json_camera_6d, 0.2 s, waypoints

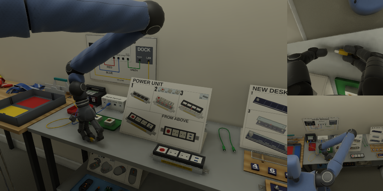R -237 218 996, 26 95 16, -71 8 69, 42, tips 0 -33 158, 15 32 160, -15 32 160. Base. Camera 593, 0 -92 -38
{"arm": {"position": [-0.237, 0.218, 0.996], "rotation": [-0.648, 0.299, -0.701, -0.715, 0.080, 0.695], "gripper": 0.042, "thumb": [0.000, -0.033, 0.158], "index": [0.015, 0.032, 0.160], "middle": [-0.015, 0.032, 0.160]}, "base": [0.000, 0.000, 0.000]}

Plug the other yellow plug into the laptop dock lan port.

{"arm": {"position": [-0.237, 0.217, 0.996], "rotation": [-0.648, 0.295, -0.703, -0.707, 0.113, 0.699], "gripper": 0.042, "thumb": [0.000, -0.033, 0.159], "index": [0.015, 0.031, 0.160], "middle": [-0.015, 0.031, 0.160]}, "base": [0.000, 0.000, 0.001]}
